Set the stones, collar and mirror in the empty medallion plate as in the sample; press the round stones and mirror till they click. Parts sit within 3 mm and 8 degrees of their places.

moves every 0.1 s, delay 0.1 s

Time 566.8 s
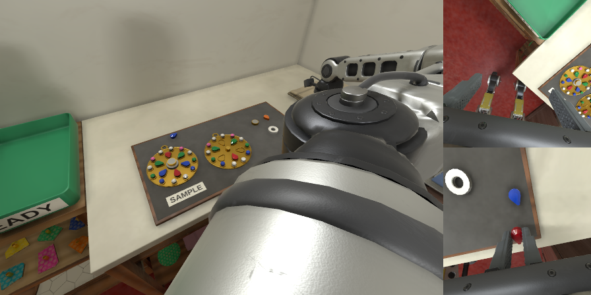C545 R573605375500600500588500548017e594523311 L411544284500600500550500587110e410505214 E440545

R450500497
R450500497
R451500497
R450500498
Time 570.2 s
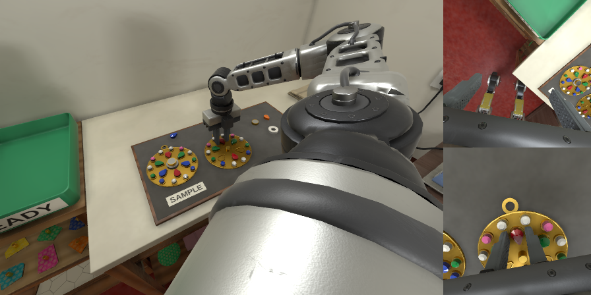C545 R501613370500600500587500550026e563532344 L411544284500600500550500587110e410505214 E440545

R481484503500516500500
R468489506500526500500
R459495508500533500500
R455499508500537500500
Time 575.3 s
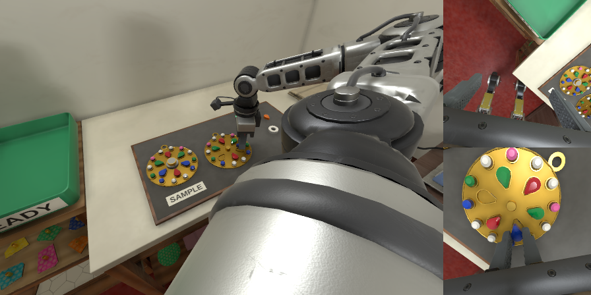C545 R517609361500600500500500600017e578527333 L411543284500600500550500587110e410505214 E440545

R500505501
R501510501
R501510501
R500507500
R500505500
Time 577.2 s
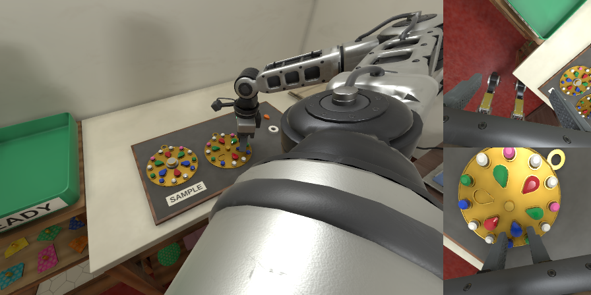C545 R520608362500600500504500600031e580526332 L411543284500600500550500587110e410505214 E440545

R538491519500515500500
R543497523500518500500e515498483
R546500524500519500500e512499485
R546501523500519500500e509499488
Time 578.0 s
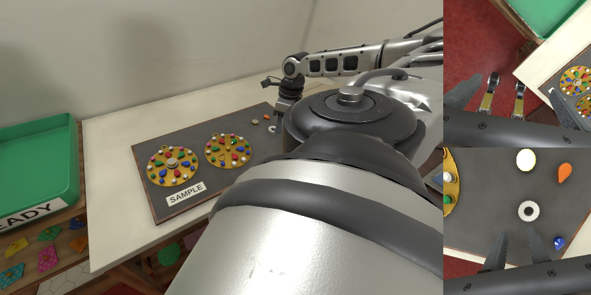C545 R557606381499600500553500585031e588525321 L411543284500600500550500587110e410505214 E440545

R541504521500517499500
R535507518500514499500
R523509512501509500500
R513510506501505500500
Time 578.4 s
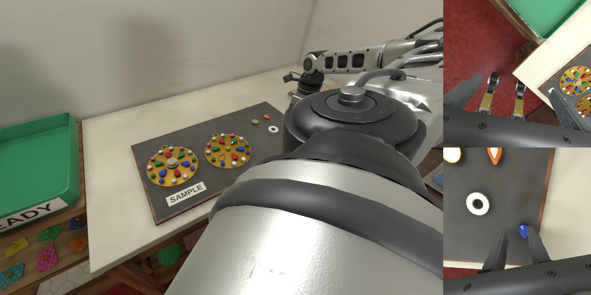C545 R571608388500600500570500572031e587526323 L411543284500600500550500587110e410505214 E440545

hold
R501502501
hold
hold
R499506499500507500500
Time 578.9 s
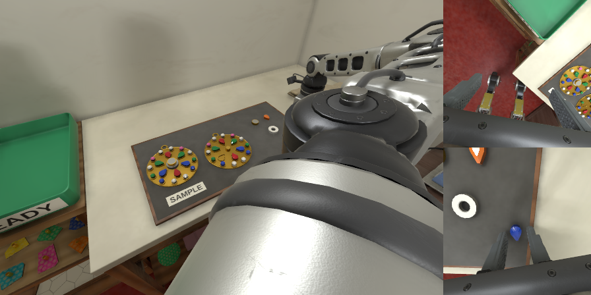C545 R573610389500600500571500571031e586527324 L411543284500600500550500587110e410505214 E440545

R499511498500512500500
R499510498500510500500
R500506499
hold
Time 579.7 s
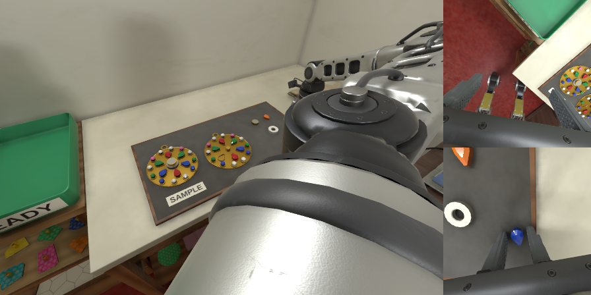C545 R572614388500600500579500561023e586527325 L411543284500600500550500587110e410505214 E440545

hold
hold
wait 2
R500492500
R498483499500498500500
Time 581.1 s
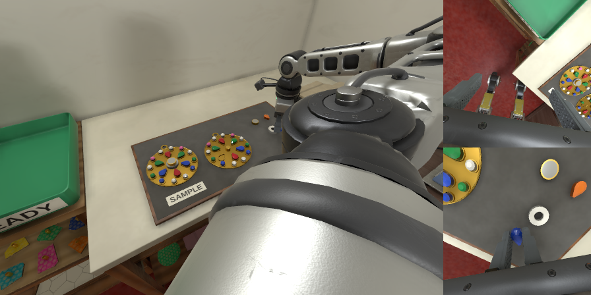C545 R544604374501600500514499599017e588524322 L412543284500600500550500587110e410505214 E440545

R455500478499466501500e491502513
R456501477499466501500e488503515
R456500477500466500500e486504517
R456500477500466500500e485506518
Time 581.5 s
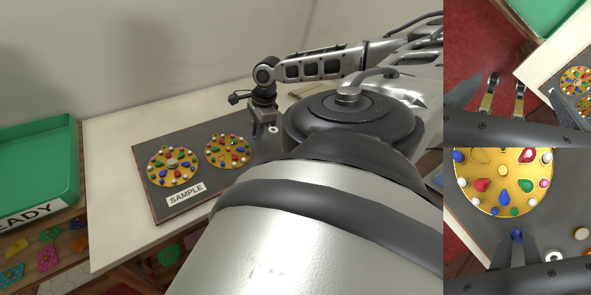C545 R525604364500600500464500593017e583525328 L411544284500600500550500587110e410505214 E440545

R456499478500466500500e480506521
R457501478500466500500e478507522
R461505479499469500500e475508522
R466508483499474501500e477508519
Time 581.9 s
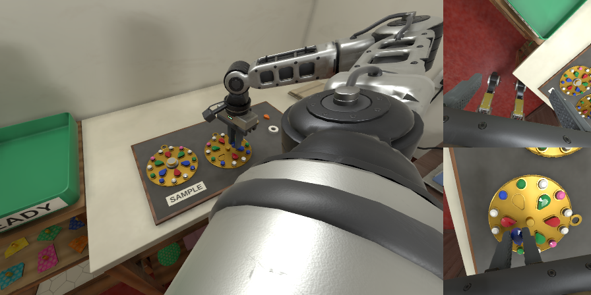C545 R507605355500600500424500565017e574528337 L412543284500600500550500587110e410505214 E440545

R478511488500483501500
R488510494500491500500
R496507497500496500500
hold
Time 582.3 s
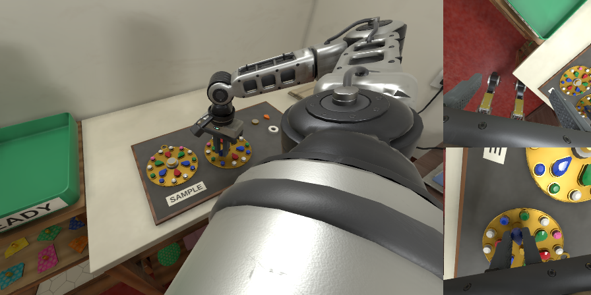C545 R501609351500600500414500551017e568530341 L411543284500600500550500587110e410505214 E440545

hold
hold
R500505501500501500500
R500509502
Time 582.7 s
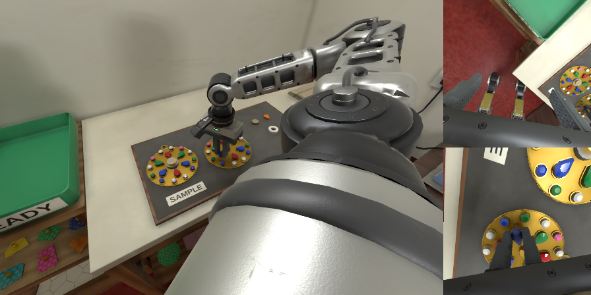C545 R501610351500600500414500551017e568530341 L411543284500600500550500587110e410505214 E440545

R500509501500501500500
R500506500
R500505500
R500504500
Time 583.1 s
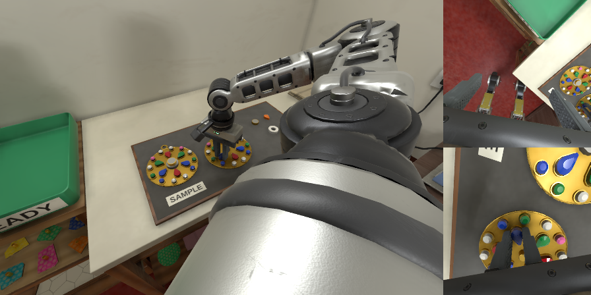C545 R501612351500600500414500552017e567530342 L411543284500600500550500587110e410505214 E440545

hold
R500501500
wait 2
R500501500500500500510
R500501500500500500508
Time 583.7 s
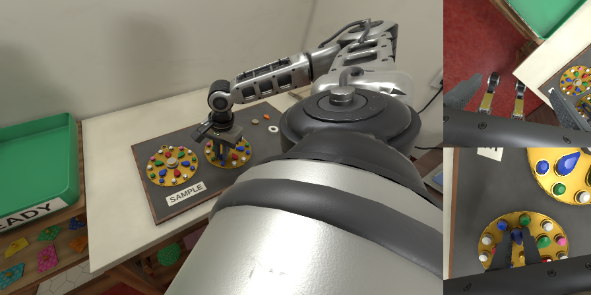C545 R501613351500600500414500552017e567530342 L411543284500600500550500587110e410505214 E440545

hold
hold
R500496500
R500488500
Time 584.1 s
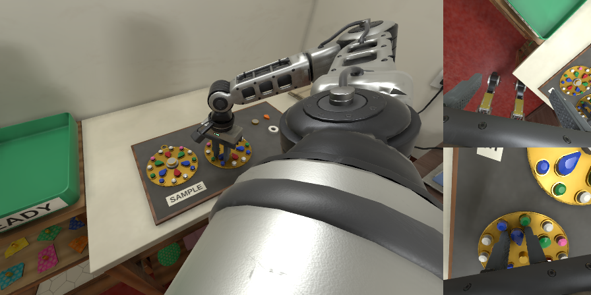C545 R501613351500600500414500552025e567530342 L411543284500600500550500587110e410505214 E440545

R506482505500500500523
R517482513
R528487522
R537494527
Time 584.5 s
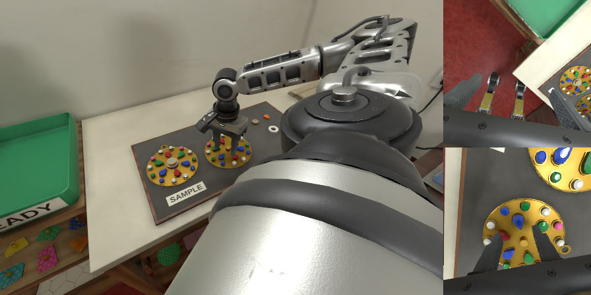C545 R506606355500600500414500552048e571529339 L411543284500600500550500587110e410505214 E440545

R540499530
R541500530e517496484
R541500530e513499487
R541500530e512499488
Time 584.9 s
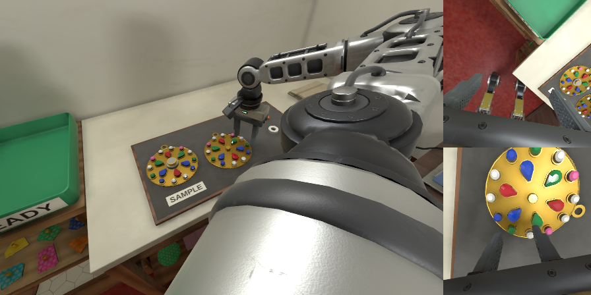C545 R525606369500600500414500552048e580526331 L412543284500600500550500587110e410505214 E440545

R541501530
R541501530
R539502529
R534504526
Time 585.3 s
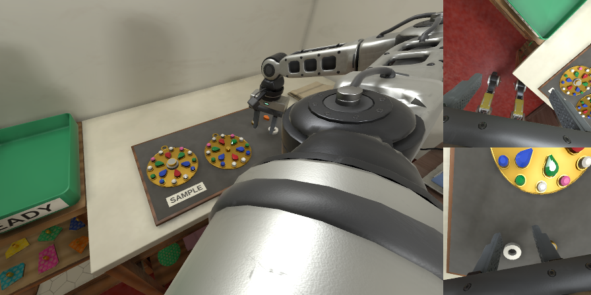C545 R542607382500600500414500552048e583526328 L411544284500600500550500587110e409505214 E440545

R526508519
R516511511
R507509506
hold
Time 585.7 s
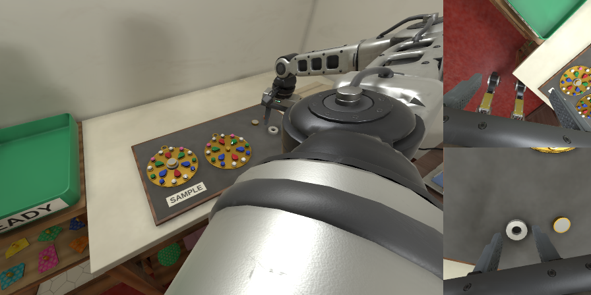C545 R550610387500600500414500552048e582526329 L411544284500600500550500587110e409505214 E440545

hold
hold
R500505499
R500510498
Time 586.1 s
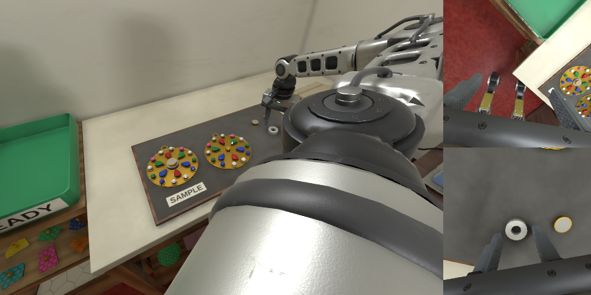C545 R550611387500600500414500552048e581527330 L411544284500600500550500587110e409505214 E440545

R500510498
R500506499
R500503500
hold
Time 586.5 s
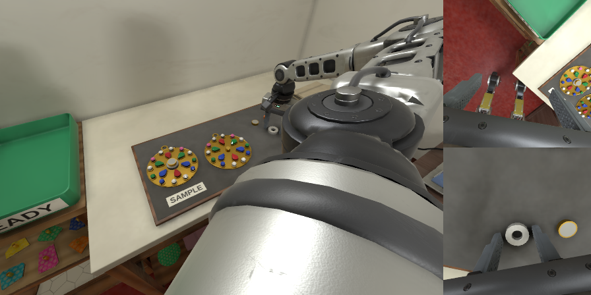C545 R550614387500600500414500552048e581527331 L411544284500600500550500587110e409505214 E440545

hold
R500500500500500500460
R500500500500500500460
R500500500500500500464
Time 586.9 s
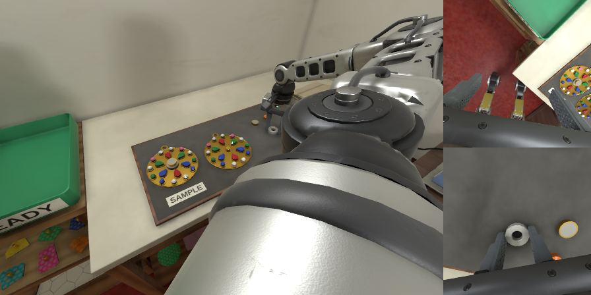C545 R550615387500600500414500552035e581527331 L411544284500600500550500587110e409505214 E440545

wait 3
R500492500
R498483499
R488478492
R475480484e505499494
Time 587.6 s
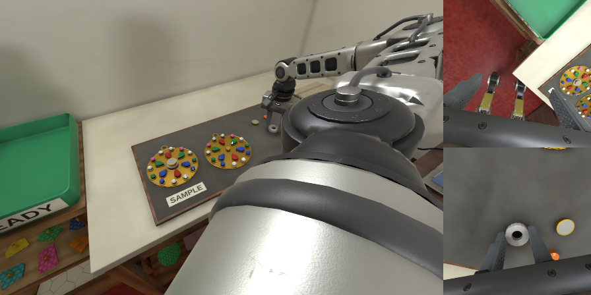C545 R549610387500600500415500552035e582526329 L411544284500600500550500587110e409505214 E440545

R464487478e501502499
R458495475500499500500
R455500474
R455501473
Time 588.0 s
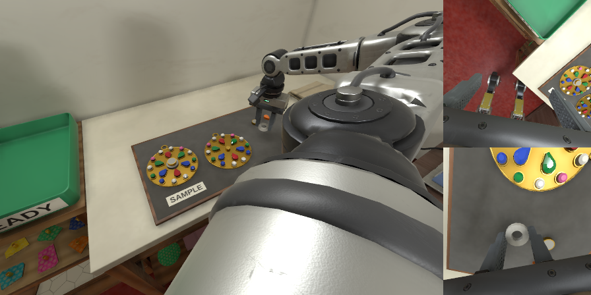C545 R536605378500600500414500551035e582526329 L412543284500600500550500587110e410505214 E440545

R456500473
R457500474
R460503476
R466506479499499500500
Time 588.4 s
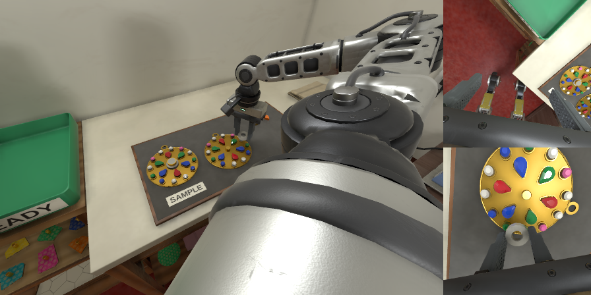C545 R515605366500600501414500551035e575527336 L411544284500600500550500587110e410505214 E440545

R478509486
R488510493
R496507497
hold
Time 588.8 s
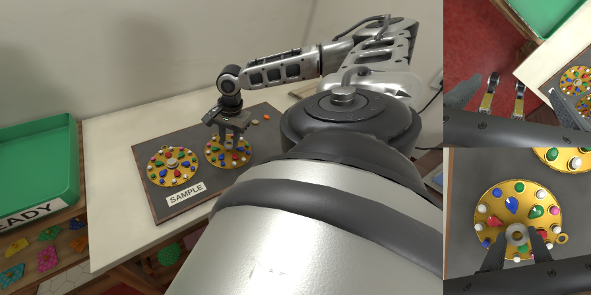C545 R507608361501600500413501550035e571529339 L412544284500600500550500587110e410505214 E440545

hold
hold
R500502501
R500503501
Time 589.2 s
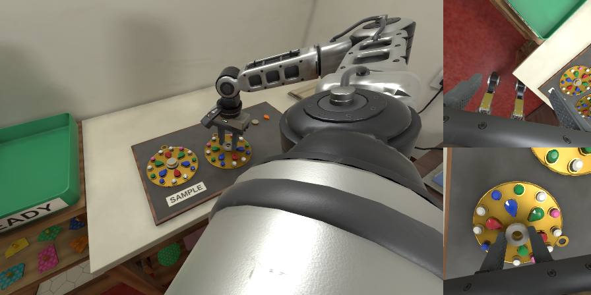C545 R506609361500600500414500550035e570529340 L411544284500600500550500587110e410505214 E440545

R500505501
R500507500
R500509500
R500510500
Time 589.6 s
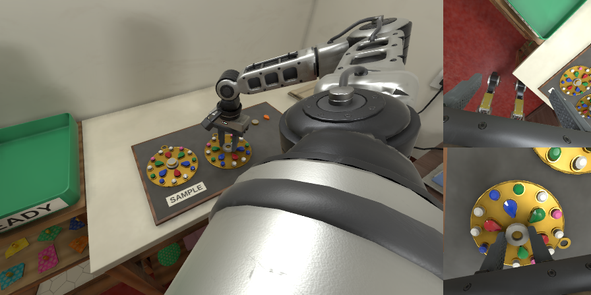C545 R506612361500600500414500550035e569529340 L411544284500600500550500587110e410505214 E440545

R500507500
hold
hold
hold
R500502500500500500510
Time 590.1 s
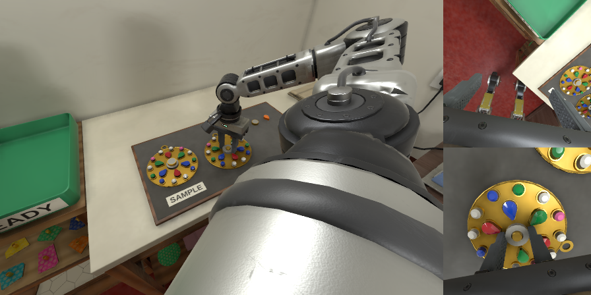C545 R506613361500600500414500550035e569529341 L411544284500600500550500587110e410505214 E440545

R500502500500500500508
hold
hold
R500497500
R500489500
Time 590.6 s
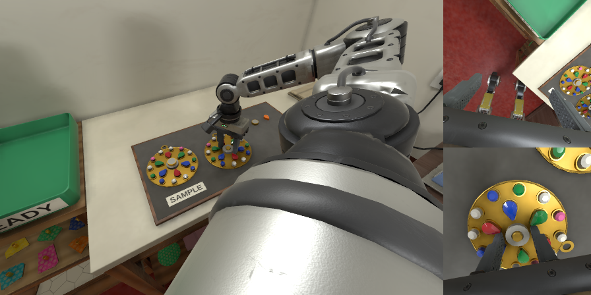C545 R507613361501600500414501550043e569529340 L411544284500600500550500587110e410505214 E440545

R504483506500500501497
R511482516
R519487527e510500493
R525494535e508502494
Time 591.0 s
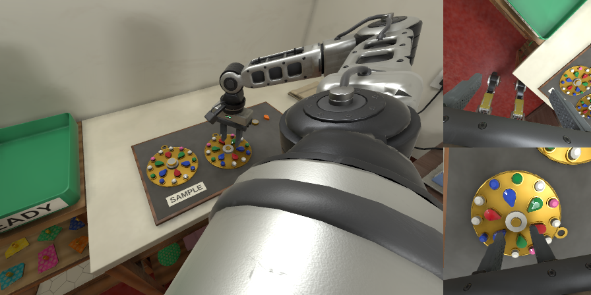C545 R511607367500600500413500550040e573528338 L411544284500600500550500587110e410505214 E440545

R528499538
R529500538
R528500538
R528500538501500499500
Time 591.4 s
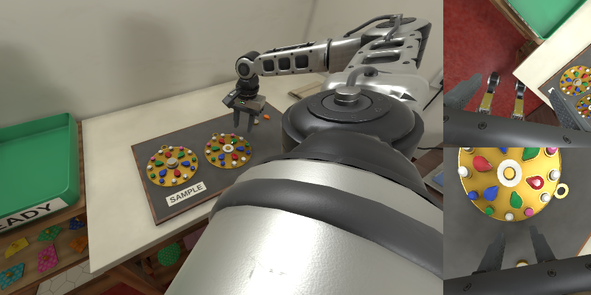C545 R521606381499600499414500550040e574528337 L411543284500600500550500587110e410505214 E440545

R526502536
R524505532
R519508525
R511510515
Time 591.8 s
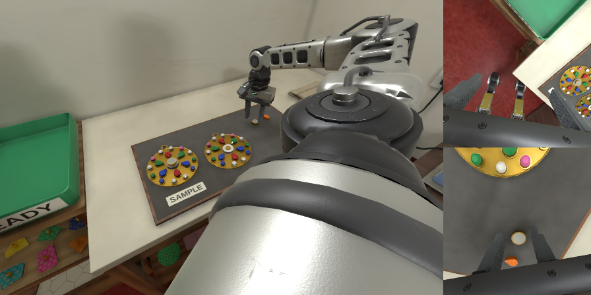C545 R533608397500600500413500550040e570529340 L411543284500600500550500587110e410505214 E440545

R505508507
hold
hold
hold
R500506501
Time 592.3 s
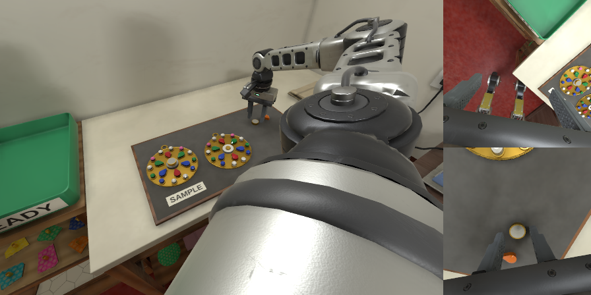C545 R534610398500600500413500550040e569530341 L411543284500600500550500587110e410505214 E440545

R500511501
R500510500
R499506499
hold
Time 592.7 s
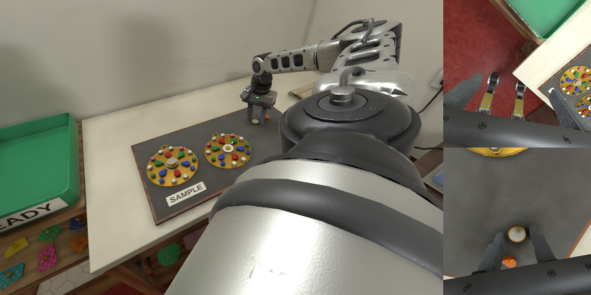C545 R534613399500600500414500550040e568530341 L411543284500600500550500587110e410505214 E440545

R500501500
R500500500500500500460
R500500500
hold
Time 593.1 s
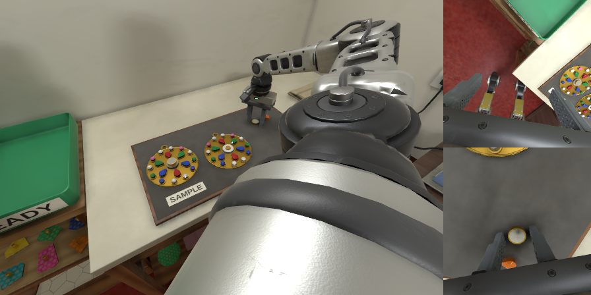C545 R534614398500600500414500550027e567530341 L411543284500600500550500587110e410505214 E440545

hold
hold
hold
R500492500
R499484498
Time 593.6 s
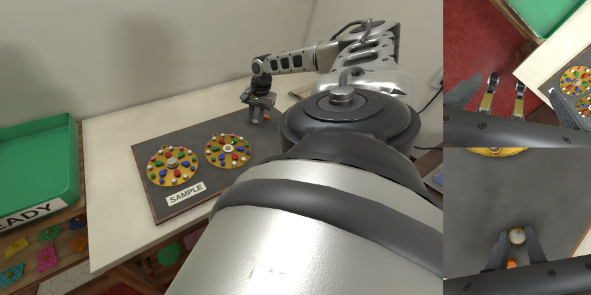C545 R534613398500600500414500550026e568530341 L411543284500600500550500587110e410505214 E440545

R492479489
R484479478
R477486469
R473495464e510500493
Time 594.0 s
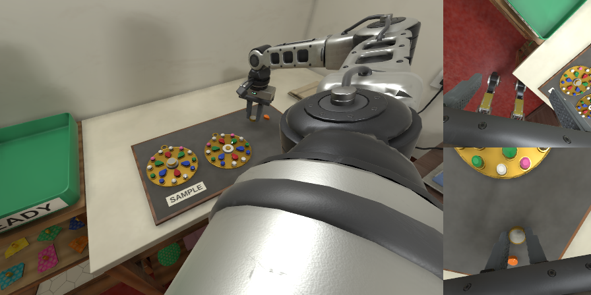C545 R528605390500600501414500550026e572528338 L411543284500600500550500587110e410505214 E440545

R472500462
R471501462
R472501461
R472500461
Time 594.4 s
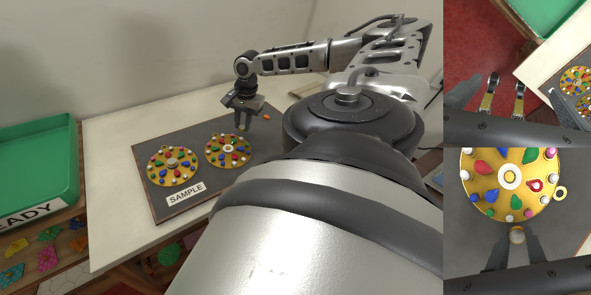C545 R516605374501600501414500550026e574528337 L411543284500600500550500587110e410505214 E440545

R475501465
R478503471
R485507481
R493510490
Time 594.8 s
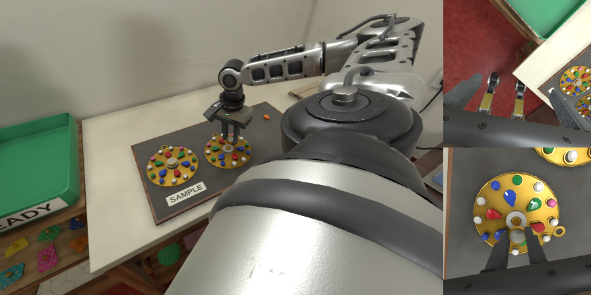C545 R507606362500600501414500550026e571528339 L412543284500600500550500587110e410505214 E440545

R498507496
R499502499
R500500500
R500500500
hold
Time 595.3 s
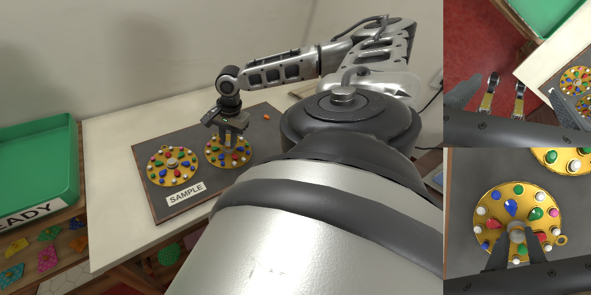C545 R506608360500600500414500550026e571529339 L411543284500600500550500587110e410505214 E440545

R500502500
R500505501
R500507501
R501507500
R501505500
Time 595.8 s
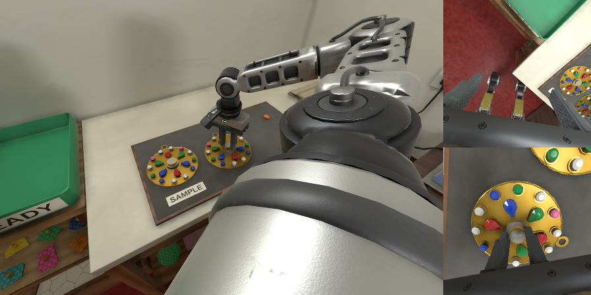C545 R506610361500600500414500550026e570529340 L411543284500600500550500587110e410505214 E440545

hold
hold
R500502500500500500510
R500502500500500500508
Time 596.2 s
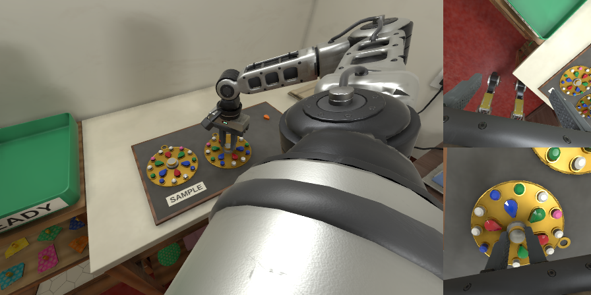C545 R506611361500600500414500550028e570529340 L411543284500600500550500587110e410505214 E440545

R500500500
R500492500
R500485497500500500466
R503488486
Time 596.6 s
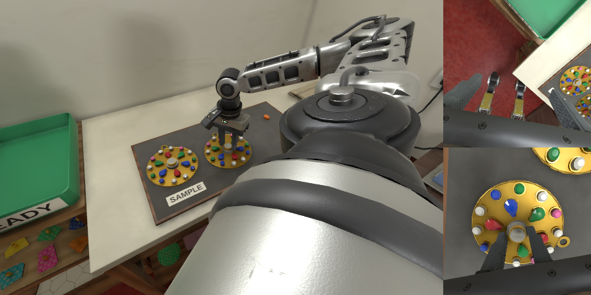C545 R506608360500600500414500550004e571528339 L411543284500600500550500587110e410505214 E440545

R507495474
R509500467e514497489
R509501467
R506505476
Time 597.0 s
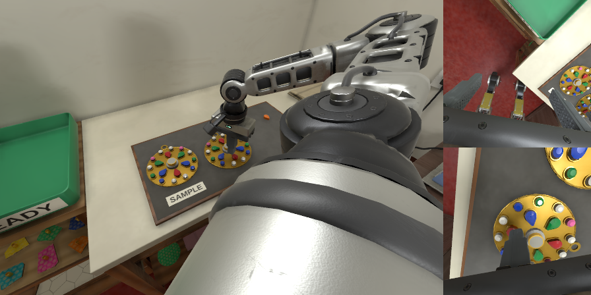C545 R510607348500600501414500550000e576527335 L411543284500600500550500587110e410505214 E440545

R503509487
R502511495499500500500
R501510498
R500506500
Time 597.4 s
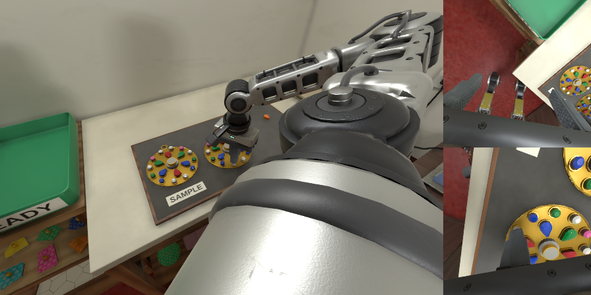C545 R511611344500600500414500550000e576526335 L412543284500600500550500587110e410505214 E440545

R500503500
hold
hold
R502510500
R504516500
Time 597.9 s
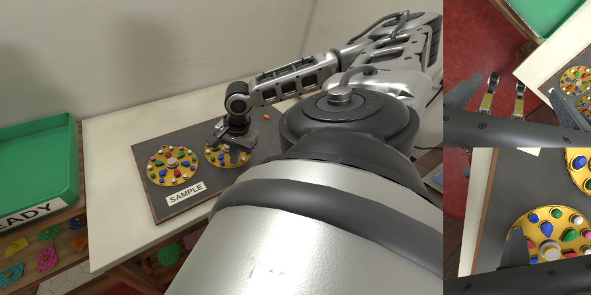C545 R511611345500600500414500550000e576526335 L412543285500600500550500587110e410505215 E440545

R504516500
hold
hold
hold
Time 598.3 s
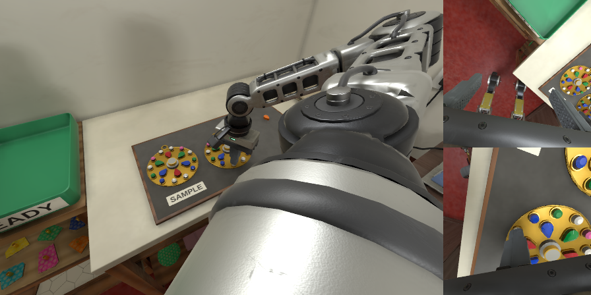C545 R511611345499600501413499550000e576526336 L411543285500600500550500587110e410505215 E440545

R502503500
R498492500
R483491500
R468496500
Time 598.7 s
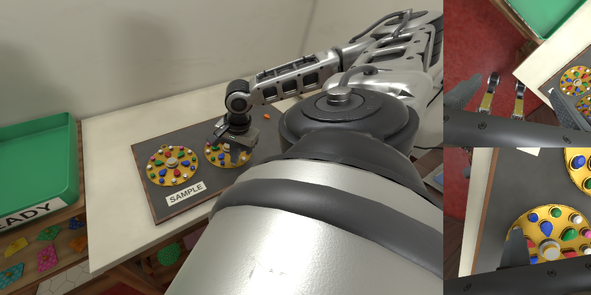C545 R510609344500600500414500550000e576526334 L411543284500600500550500587110e410505214 E440545

R475506501
R492511501
R503515500
R505518499
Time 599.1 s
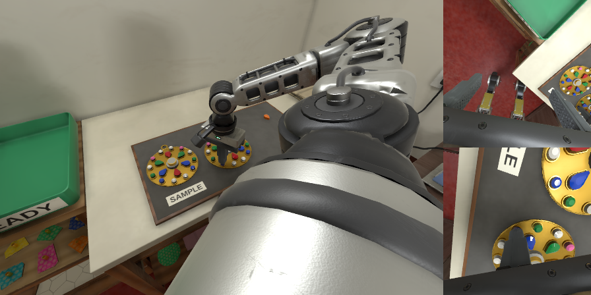C545 R502611345499600501414499550000e569529341 L411543285500600500550500587110e410505215 E440545

R505519499
hold
hold
hold
R503504500
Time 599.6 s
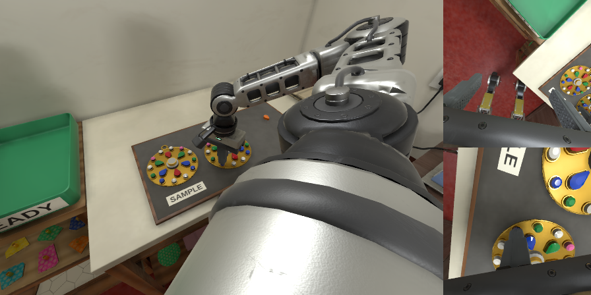C545 R502611345499600501414498550000e569529341 L411543285500600500550500587110e409505215 E440545

R499492501
R485491508
R473495514
R479506512
